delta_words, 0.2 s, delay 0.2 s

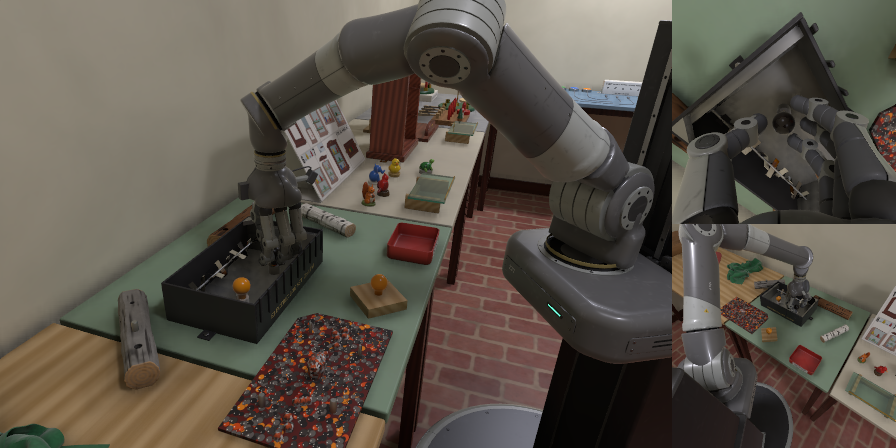R -117 468 874, 0 100 0, 54 0 -84, 44, tips 0 -35 176, 30 17 178, 0 33 178, -30 17 178. Base. Camera 528, 1 43 90, 100 -2 0

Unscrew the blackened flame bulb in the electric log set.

R right 0 tipaway 0 close 23t500510500i500500500m500484496r500500500
